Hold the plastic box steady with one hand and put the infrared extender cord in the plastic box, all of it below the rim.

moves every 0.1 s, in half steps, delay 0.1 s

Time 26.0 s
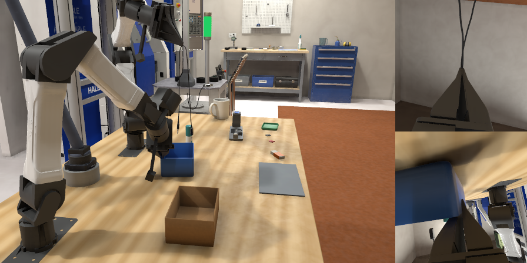C516 R469586492496552585400500495003 L489506506587532462540500592001

hold
hold
hold
hold
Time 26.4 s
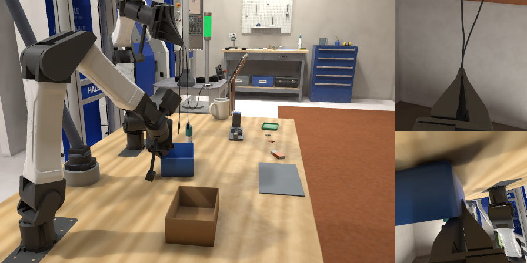C516 R469586492496552585400500495003 L489506506587532462540500592001

hold
hold
hold
hold
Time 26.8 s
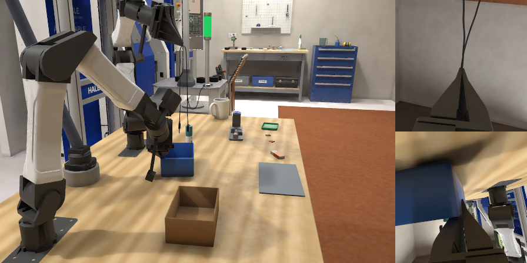C516 R469586492496552585400500495003 L489506506587532462540500592001

hold
hold
hold
hold
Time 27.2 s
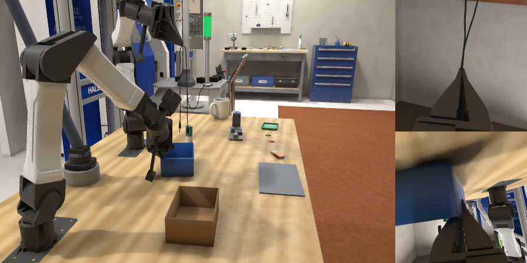C516 R469586492496552585400500495003 L489506506587532462540500592001

hold
hold
hold
hold
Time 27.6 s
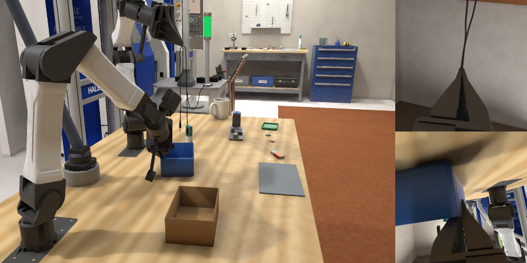C516 R469586492496552585400500495003 L489506506587532462540500592001

hold
hold
hold
hold
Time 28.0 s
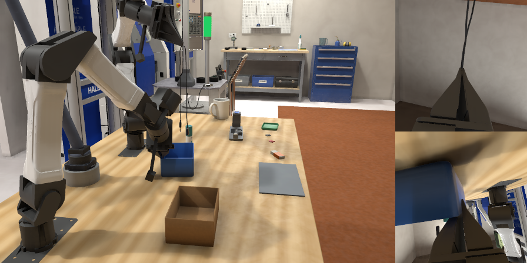C516 R469586492496552585400500495003 L489506506587532462540500592001

hold
hold
hold
hold
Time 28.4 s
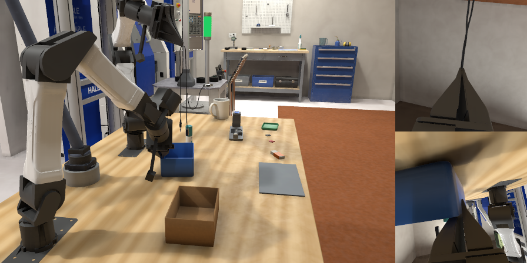C516 R469586492496552585400500495003 L489506506587532462540500592001

hold
hold
hold
hold
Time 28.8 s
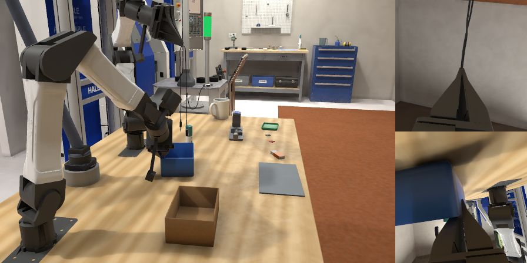C516 R469586492496552585400500495003 L489506506587532462540500592001

hold
hold
hold
hold
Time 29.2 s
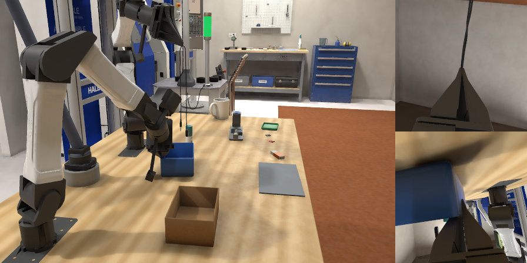C516 R469586492496552585400500495003 L489506506587532462540500592001

hold
hold
L496518498502500502500
L494538496502500504500
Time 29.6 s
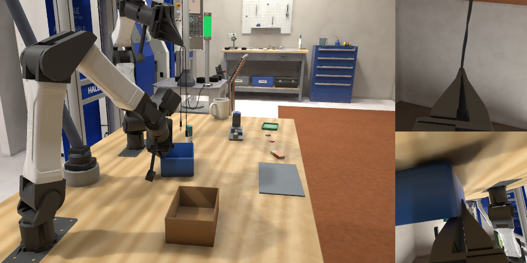C516 R469586492496552585400500495003 L489506506587532462540500592001

L496556500504500506500
L502562506501498508500
L505564512503500510500
L509564517503500512500
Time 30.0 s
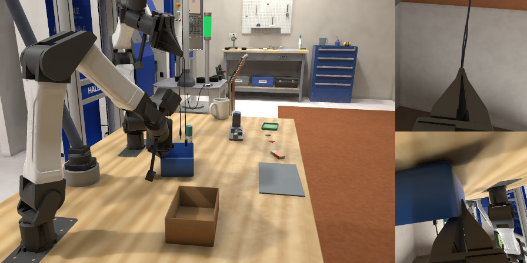C516 R469586492496552585400500495003 L489515507586536464539499592001

L504562502505500514500
L495560484505500514500
L487554465505500514500
L481552456505500514500
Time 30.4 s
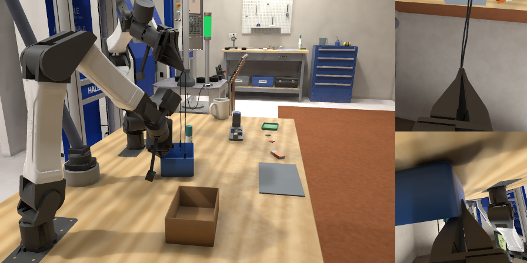C516 R469586492496552585400500495003 L489527507582545465539500592001

L482552452505500512500
L482554450505500512500
L483554455505500512500
L485554457505500514500
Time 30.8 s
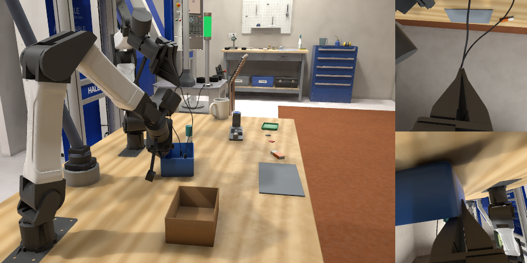C516 R469586492496552585400500495003 L486537499578552467539500592001

L487556459505500514500
L489558463505500514500
L490564473507498517500
L491566485507496519500
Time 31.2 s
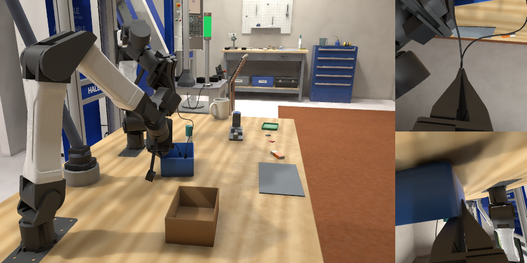C516 R469586492496552585400500495003 L483548491573560469539500592001

L494566502506494521500
L499568518506490521500
L502566530506488521500
L505562539506486521500
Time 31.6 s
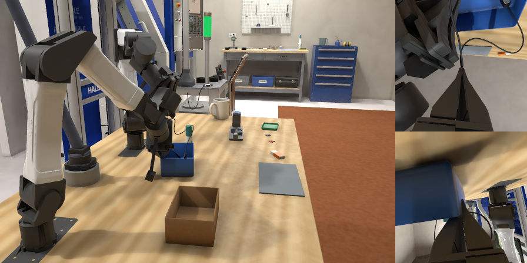C516 R469586492496552585400500495003 L482562492565572476534500594001

L509558543506486521500
L513554545506486521500
L517552543508484521500
L519554540511484519500
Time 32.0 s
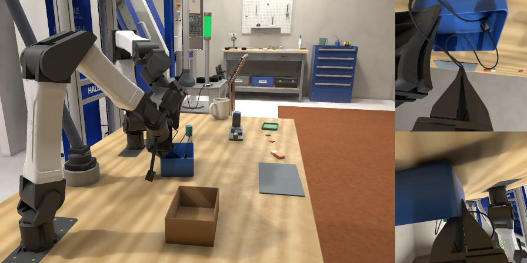C516 R469586492496552585400500495003 L484573500557581486525499597001

L519558534513484519500
L518560529513486517500
L512560523515488517500
L509558517513490515500
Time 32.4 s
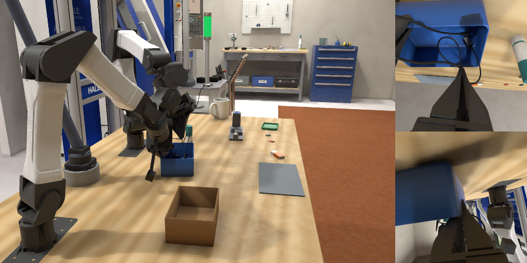C516 R469586492496552585400500495003 L488582506549587497516494598001

L507554509509494511500
L506548504507496509500
L504542502503498508500
L504538500501498508500
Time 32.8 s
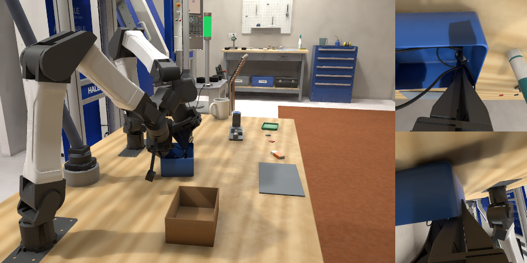C516 R469586492496552585400500495003 L489592508542591506512488599001

L502526500
hold
hold
L499506492496500502500
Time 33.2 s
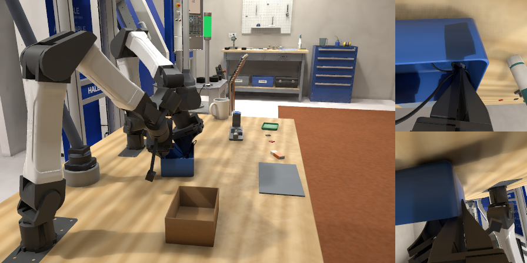C516 R469586492496552585400500496003 L490597509539592508512486598001

hold
hold
hold
L499496492498508500500
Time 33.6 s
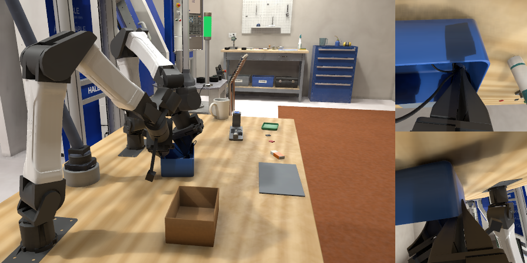C516 R469586492496552585400500496003 L490597509539592508512486598001

L499480492500516498500
L499456490497526492500
L497434490493530485500
L493416489485524481500
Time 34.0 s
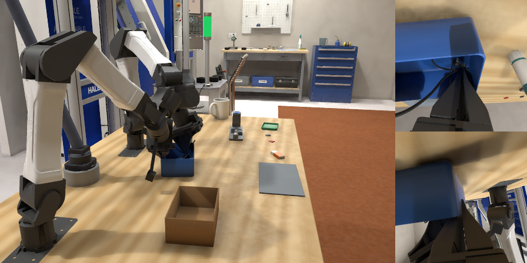C516 R469586492496552585400500496003 L489591508543590502523487596001

L493408489478516478500
L493410487474516476500
L491416487476520476500
L491418487480524474500
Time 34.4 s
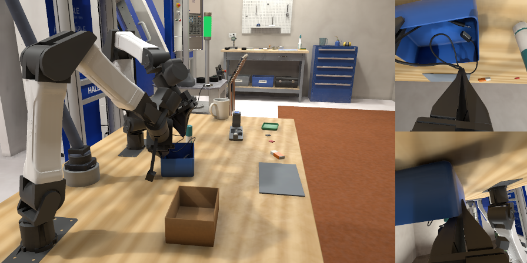C516 R469586492496552585400500496003 L488575505555582484534496594001

L493418491482524475500
L492414495484526475500
L490408499486530475500
L490406505486530475500
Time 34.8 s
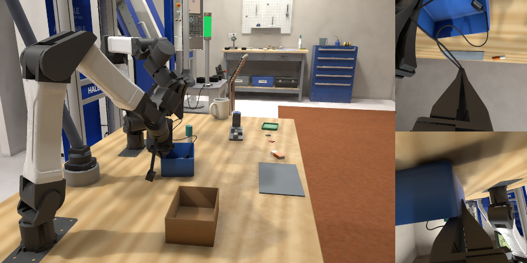C516 R469586492496552585400500496003 L487561504562571467546501589001

L491404509486530477500
L493402512486528479500
L493402512485526481500
L493412512487522483500
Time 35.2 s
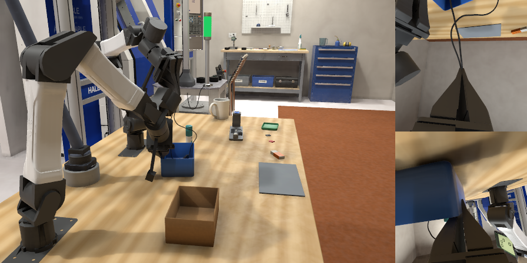C516 R469586492496552585400500496003 L485541505563555446564501576001

L493424512489518485500
L493440512491514489500
L493450510493510491500
L495458508492508493500
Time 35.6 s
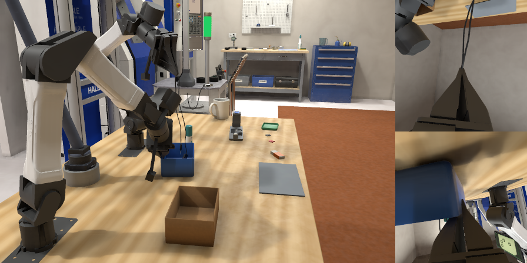C516 R469586492496552585400500496003 L484528507561547436572500569001

L498462506494506496500
L498474504
hold
hold
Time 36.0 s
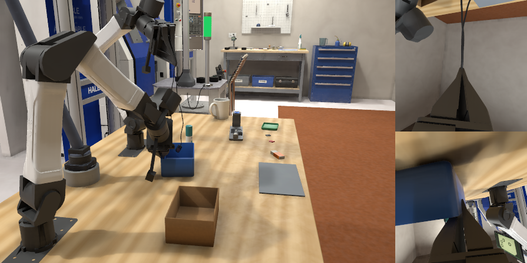C516 R469586492496552585400500496003 L484521508560542432575500567001

hold
hold
L500500500500502500500
hold
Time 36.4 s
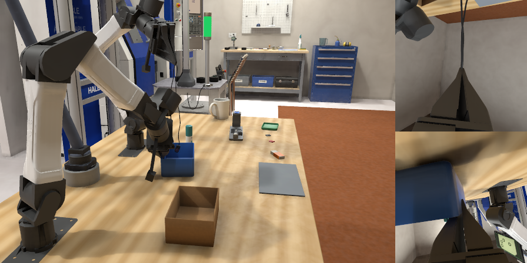C516 R469586492496552585400500496003 L484521508560542432575500567001

hold
hold
hold
L494520498506500504500
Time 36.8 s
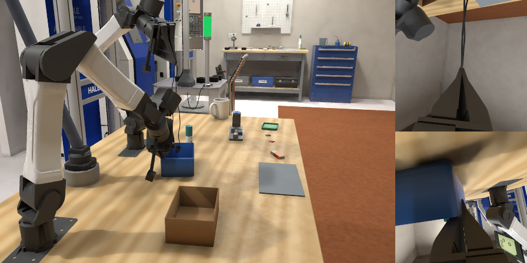C516 R469586492496552585400500496003 L484521508560542432575500566001

L488542493510498507500
L484558477511496511500
L481560456511496511500
L487548435509498509500
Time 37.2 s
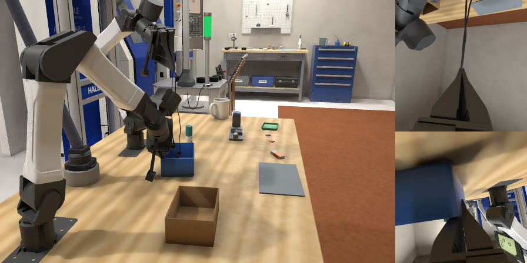C516 R469586492496552585400500496003 L482527506559548435574500567001

L494534421508498507500
L502532420508498507500
L510540425509498509500
L521554437511498511500
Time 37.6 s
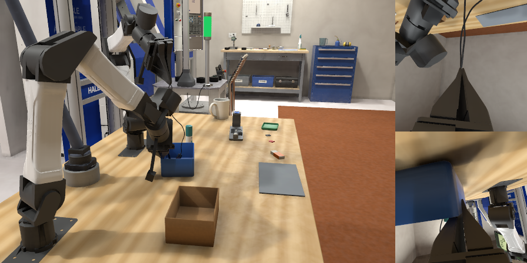C516 R469586492496552585400500496003 L481536491557555439573500568001

L530560452513498513500
L540566473515496513500
L549570490515494515500
L551570510515490515500
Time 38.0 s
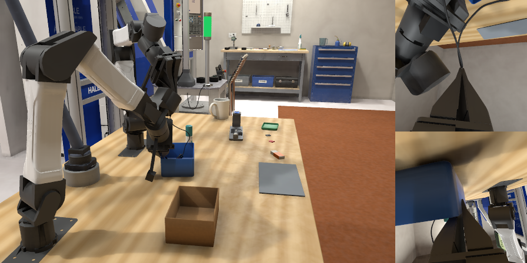C516 R469586492496552585400500496003 L486546484554564445572500570001

L548570524515488517500
L532570531515480519500
L512572531516474521500
L493572536516470521500
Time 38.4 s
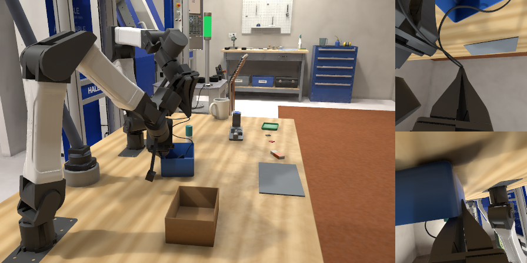C516 R469586492496552585400500496003 L494559487551574456566500575001

L481568541518470521500
L474564548519468519500
L474562556523468518500
L473564558525470516500
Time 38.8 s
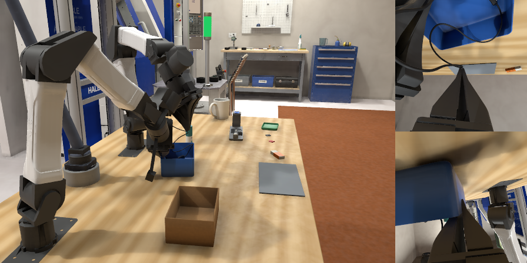C516 R469586492496552585400500496003 L492572495547585475549498587001

L474568554525474516500
L476570546525480516500
L479568537523484516500
L484558525519488513500
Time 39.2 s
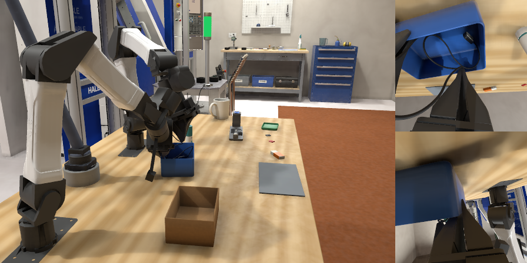C516 R469586492496552585400500496003 L487584504540592497535488593001

L489548515515490509500
L493542510513494507500
L495538508512494507500
L496526504
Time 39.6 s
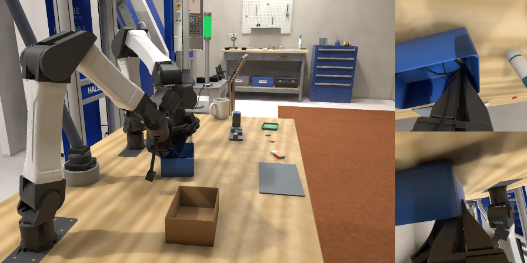C516 R469586492496552585400500496003 L485594508533594510530480593001

hold
hold
hold
L500502500500500500513
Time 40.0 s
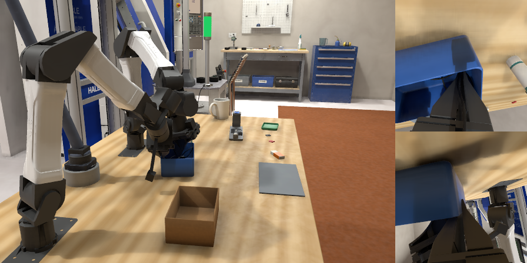C516 R469586492496552585400500496003 L484597508531594513529478593001

hold
hold
R498500500500498500496
L498492496
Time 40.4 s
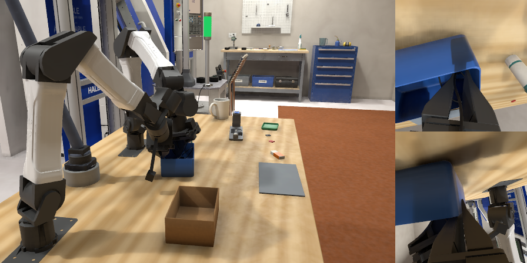C516 R469586492496552585400500496003 L484597509532594513529477593014

L500476496
R498500500500498500508 L500456496498504500500
L498440496496510502500
L496436498492522501500
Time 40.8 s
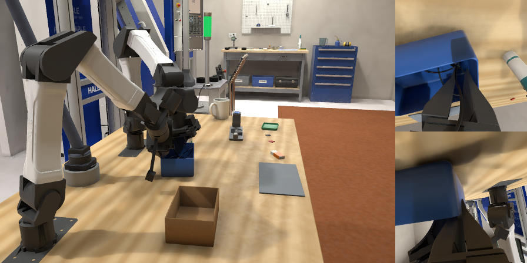C516 R469586492496552585400500496002 L485593509532594513530477593014

L496442500486538503500
L494448504484548503500
L491454509484552501500
L489458515482552501500
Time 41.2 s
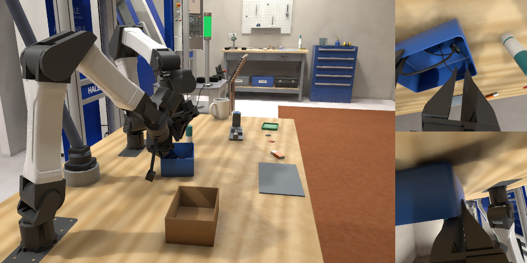C516 R469586492496552585400500496003 L484581509531595496553486584014

L486464523482554503500
L482470529482554503500
L477476532484552501500
L478482530486546501500
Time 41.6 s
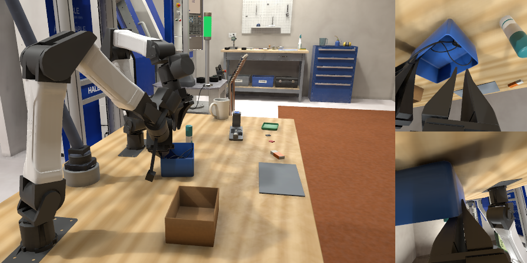C516 R469586492496552585400500496003 L482575512526594477576495565014

L480488525488538501500
L487492517490526501500
hold
hold
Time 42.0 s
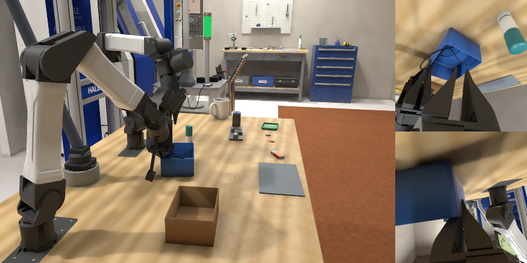C516 R469586492496552585400500496003 L478572517518592464590499544014

L498500502
hold
L492502495498508500516
L483504487492518497500
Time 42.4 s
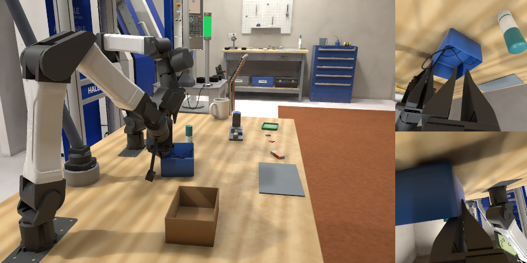C516 R469586492496552585400500496003 L478572518518591463590500543014

L470504476484530495500
L458506467479538490500
L457510461475544490500
L461518459475546490500
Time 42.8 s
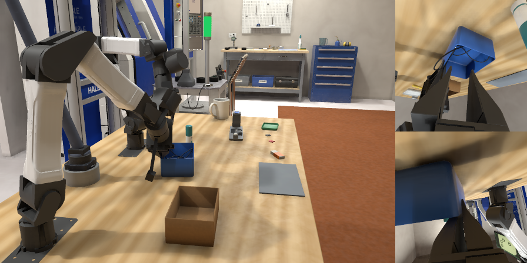C516 R469586492496552585400500496003 L472573513512586451597500524030

L469524463479538490500
L480530470487524493500
L492532477
L499530484
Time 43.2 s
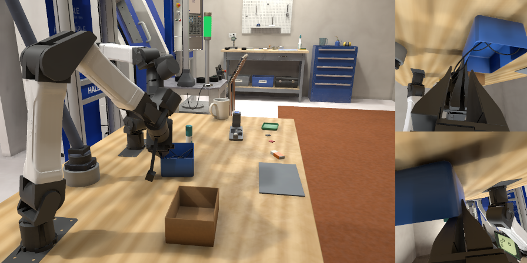C516 R469586492496552585400500496003 L466577507505579439600497504030

L501522490
L500514494
hold
hold
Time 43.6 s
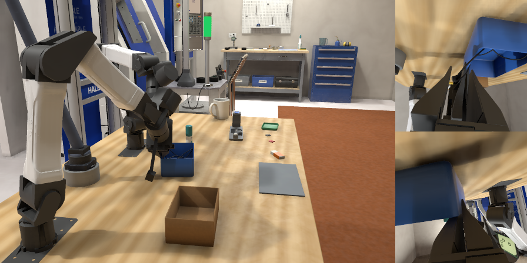C516 R469586492496552585400500496003 L466581505504579439600496502030

hold
L502500500500500500497
L502500500500500500496
L500500500500500500497
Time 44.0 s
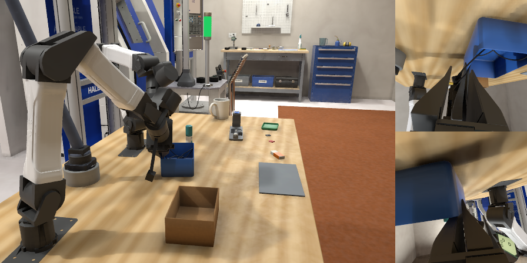C516 R469586492496552585400500496003 L466581505504579439600496502026

hold
L500500500500500500497
hold
L502500500500500500497
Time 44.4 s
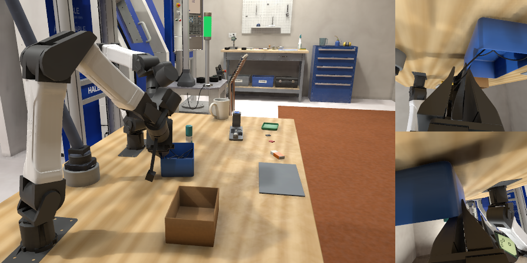C516 R469586492496552585400500496003 L466581505504579439600496502021

hold
L500498500500500500497
hold
L500500500500500500497
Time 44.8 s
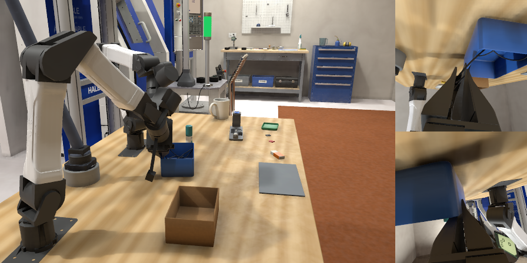C516 R469586492496552585400500496003 L466581505504579439600496502015

hold
L500500500500500500497
hold
L500500500500500500497
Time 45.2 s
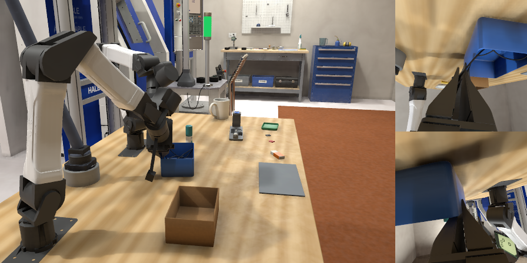C516 R469586492496552585400500496003 L466581505504579439600496502008

hold
hold
hold
hold
hold
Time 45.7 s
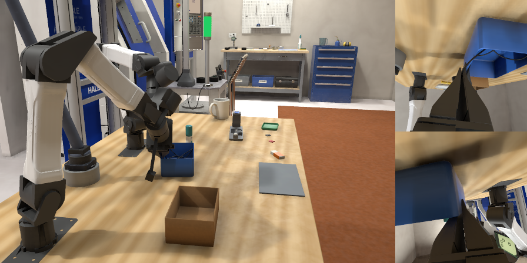C516 R469586492496552585400500496003 L466581505504579439600496502002

L521502494500494502500
L539504485500486506500
L550504480497476510500
L548508478497468516500
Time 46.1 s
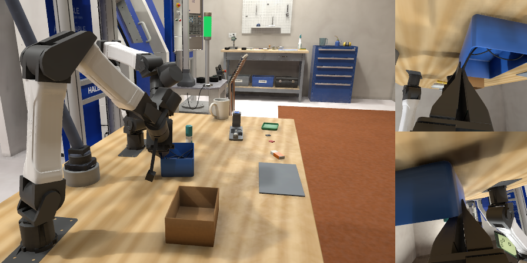C516 R469586492496552585400500496003 L472582503506579439599500510002

L544508477497464518500
L540508477495462518500
L534508477495462518500
L532510476493460515500
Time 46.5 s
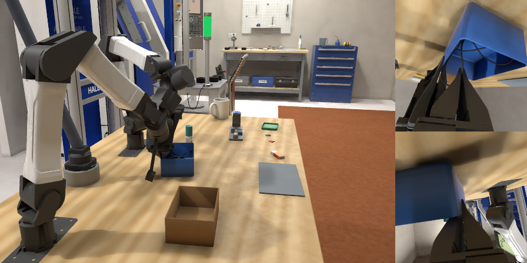C516 R469586492496552585400500496003 L479583499511578439595510530002

L532510474493460515500
L532512472491462515500
L533516468491462515500
L531520466489462513500
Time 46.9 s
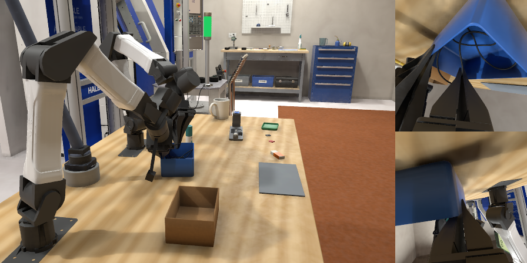C516 R469586492496552585400500496003 L484586494518577439582522552002

L527528466489464511500
L517536467491470511500
L506542472495480508500
L497542482
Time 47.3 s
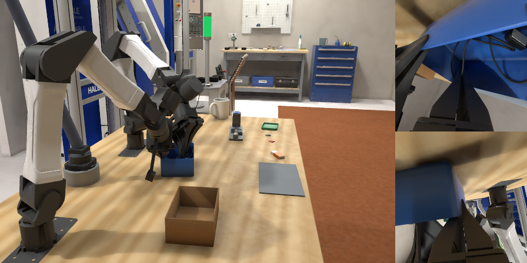C516 R469586492496552585400500496003 L488591488526575439567532567002

L493540487
L491536491
L492524495
hold
